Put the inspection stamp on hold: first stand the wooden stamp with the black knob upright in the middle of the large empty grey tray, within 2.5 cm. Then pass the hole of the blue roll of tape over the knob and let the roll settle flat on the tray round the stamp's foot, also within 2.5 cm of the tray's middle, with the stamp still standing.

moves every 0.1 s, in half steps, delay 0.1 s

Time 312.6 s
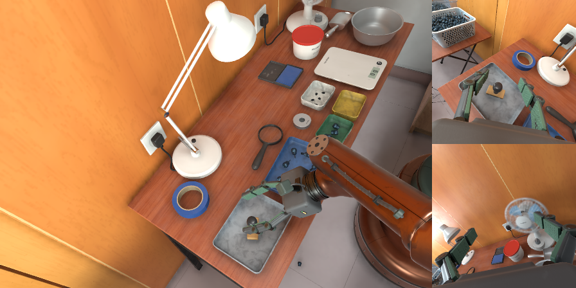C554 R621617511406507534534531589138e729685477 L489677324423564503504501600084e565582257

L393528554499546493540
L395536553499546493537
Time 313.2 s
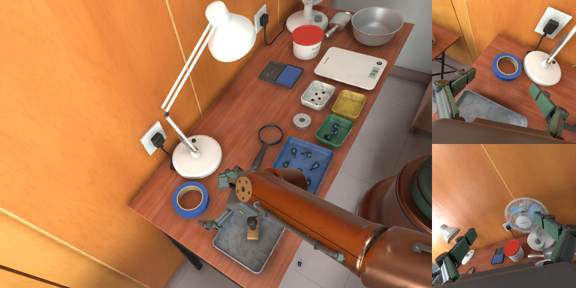C554 R620617511406507534534531589138e729685477 L464684337434570528540501592136e556593261

L449530527500524500500e469544525
Re501500502 L468522515501516502500
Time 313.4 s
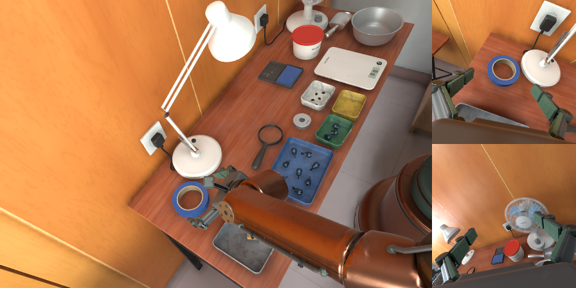C554 R620617511406507534534531589138e729685477 L458687340439571534549500587138e552597264

L484512506
L496502501501502502500
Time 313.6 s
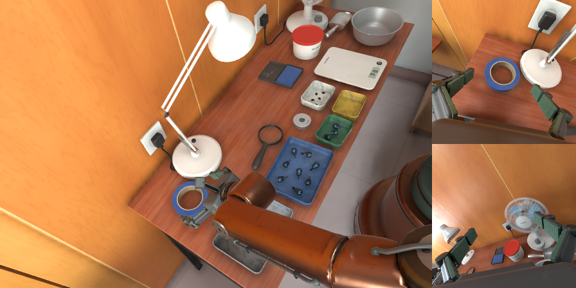C554 R620618511406507534534531589138e729686477 L454689342441571537554500584138e550600266

hold
hold
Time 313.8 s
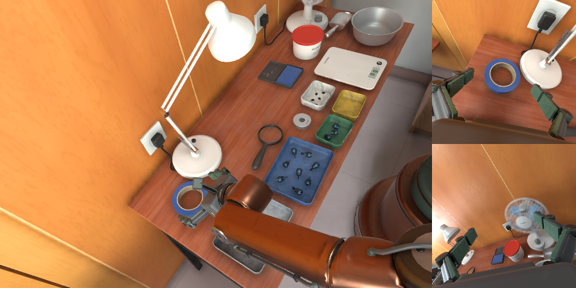C554 R620617511406507534534531589138e729685477 L453689342441571538555500584138e550600266

hold
L491510505
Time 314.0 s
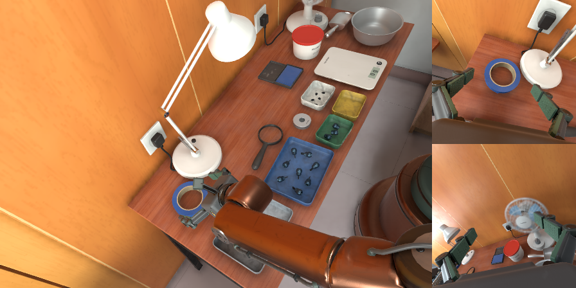C554 R620617511406507534534531589138e729685477 L453690342441571538554500584138e550600266

L481522512
L472538519
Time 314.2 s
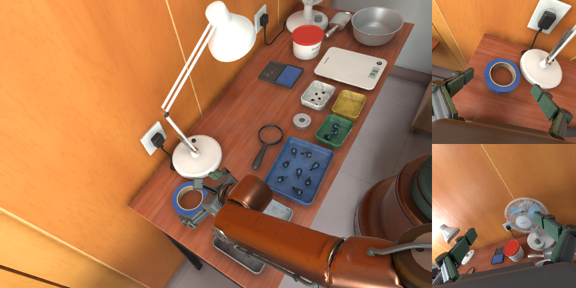C554 R620617511406507534534531589138e729685477 L453690342440571538554500584138e549601266

L469544519
L471544518
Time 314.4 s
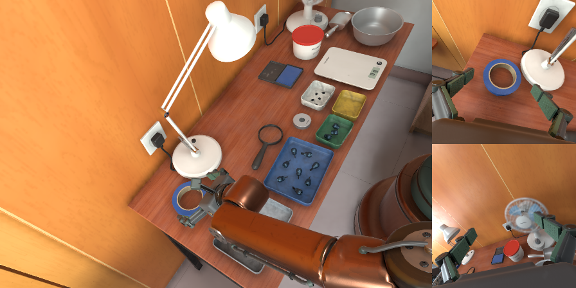C554 R620617511406507534534531589138e729685477 L451693343441571538554500584138e547604268

L475540514
L481532512
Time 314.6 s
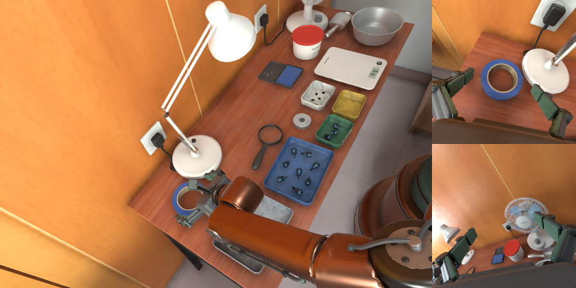C554 R620617511406507534534531589138e729685477 L448696345441571538554500584138e545607270

L487524509
L491514505
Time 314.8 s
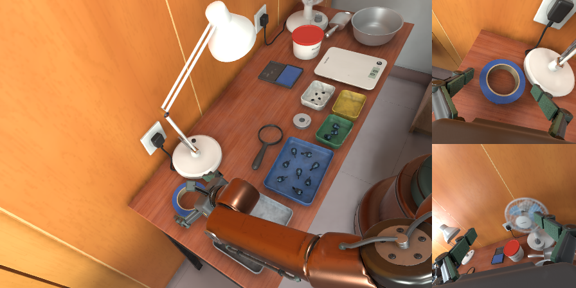C554 R620617511406507534534531589138e729685477 L447700346441571538554500584138e544610272

hold
hold
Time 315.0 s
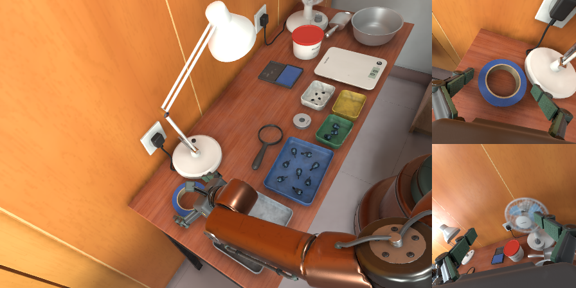C554 R620617511406507534534531589138e729685477 L446701347441571538554500584138e543612273

L500498500500500500463
L502498499
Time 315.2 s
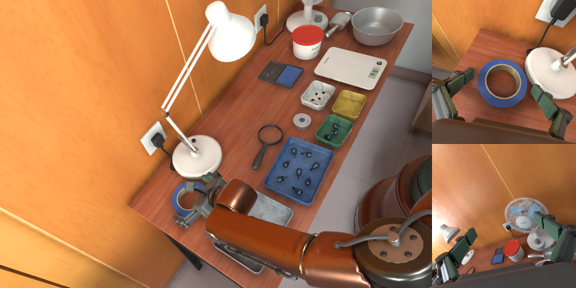C554 R620617511406507534534531589138e729685477 L445702347441571538554500584138e543612273

hold
hold
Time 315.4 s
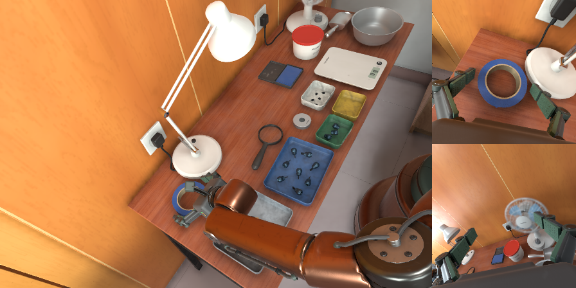C554 R620617511406507534534531589138e729685477 L445702347441571538554500584131e543612273

hold
hold
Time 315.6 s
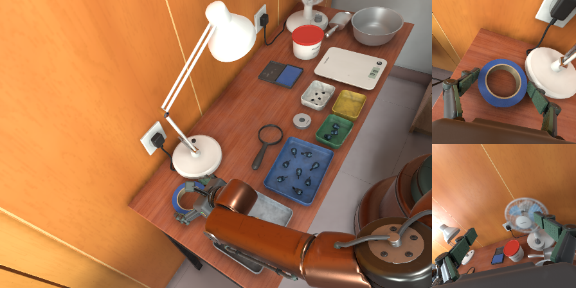C554 R620617511406507534534531589138e729685477 L446702347441571538554500584114e543612273

hold
L500500500
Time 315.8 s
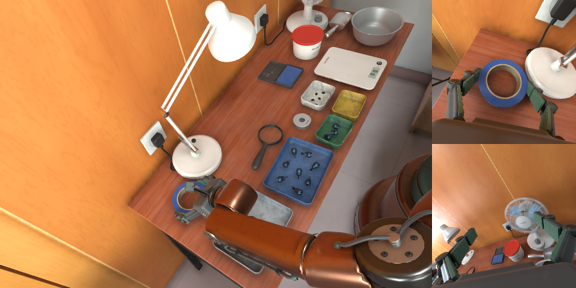C554 R620617511406507534534531589138e729685477 L446702347441571538554500584111e543612273

hold
hold
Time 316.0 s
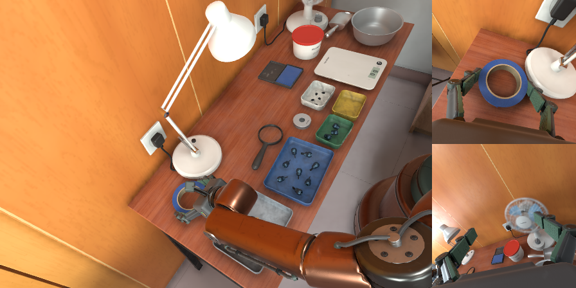C554 R620617511406507534534531589138e729685477 L446702347441571538554500584111e543612273

L503482497
L507462496
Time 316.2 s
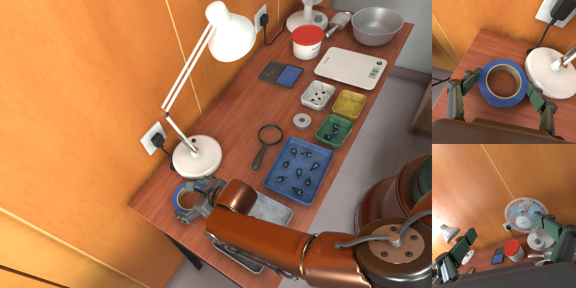C554 R620617511406507534534531589138e729685477 L446701347441571538554500584111e543612273

L510434494
L516416491
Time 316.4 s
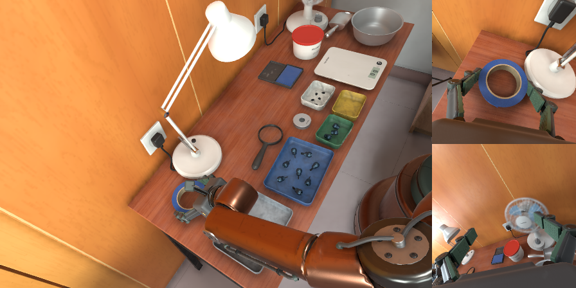C554 R620617511406507534534531589138e729685477 L446698346441571538554500584111e544611272

L528404483
L543402476500498500500
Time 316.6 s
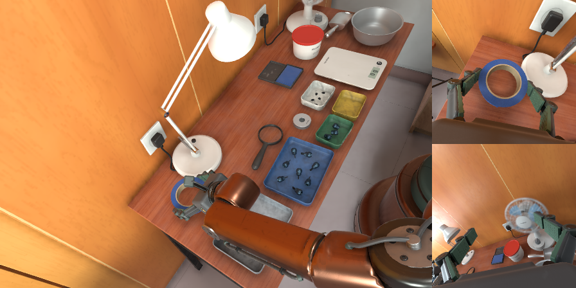C554 R620617511406507534534531589138e729685477 L447691345440571538554500584111e545607270

L566414463500488500500
L587432453499478498500
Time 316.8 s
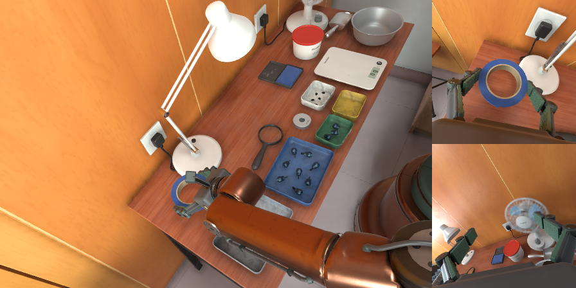C554 R620617511406507534534531589138e729685477 L451683343440570538553500585111e548601267

L601460443499470498500
L607480437500466497500
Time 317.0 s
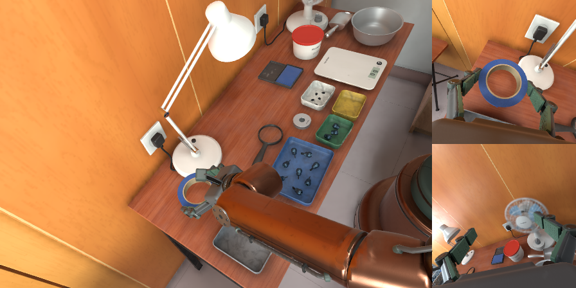C554 R620617511406507534534531589138e729685477 L459677339437570534548500588111e554594263

L609492436500462497500
L607498437500462500500
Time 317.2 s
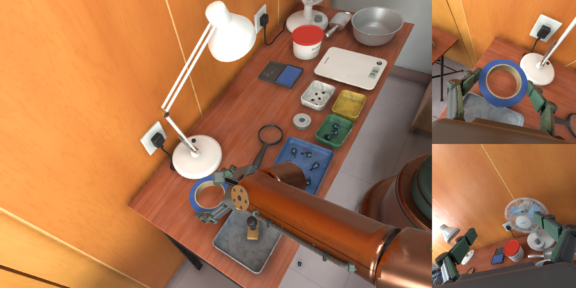C554 R620617511406507534534531589138e729685477 L468676334435571527539500592111e559588260

L602502440500466500500
L593506445500472500500
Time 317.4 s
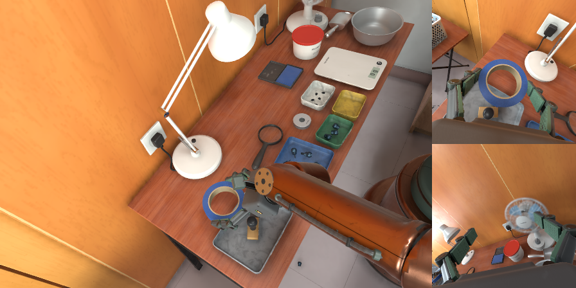C554 R620617511406507534534531589138e729685477 L477676329432570520528500596111e564583257

L577514454499480498500
L560520466499488498500
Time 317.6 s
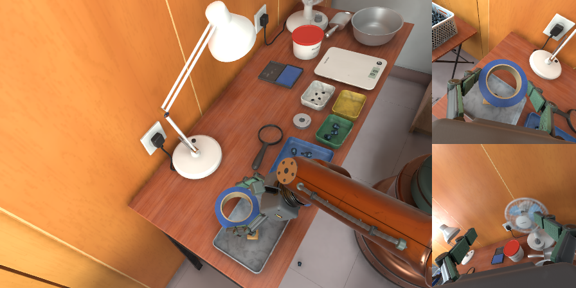C554 R620617511406507534534531589138e729685477 L484676325430570515521500598111e569580256

L538516480
hold
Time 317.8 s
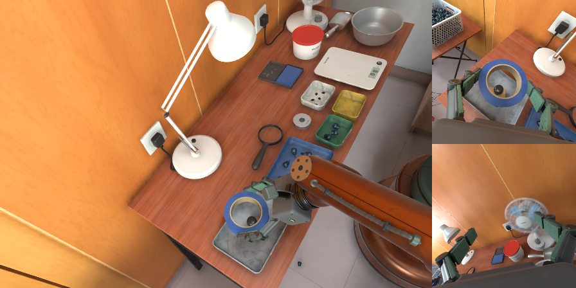C554 R620617511406507534534531589138e729685477 L489678322430570513518500598111e571578255

hold
hold
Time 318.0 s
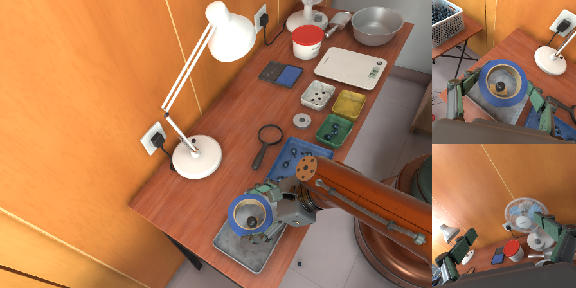C554 R620617511406507534534531589138e729685477 L491679321430571512517500598111e572577255

L500500500
hold
L500510500
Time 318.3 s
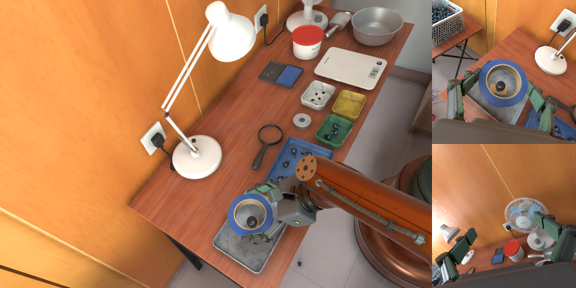C554 R620617511406507534534531589138e729685477 L491679321430571512517500599111e572577255

L502530499
L502554499
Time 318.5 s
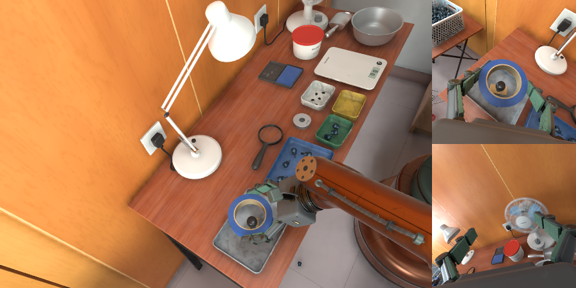C554 R620617511406507534534531589138e729685477 L491679321430571512517500599111e572577255

L502574499
L500578500
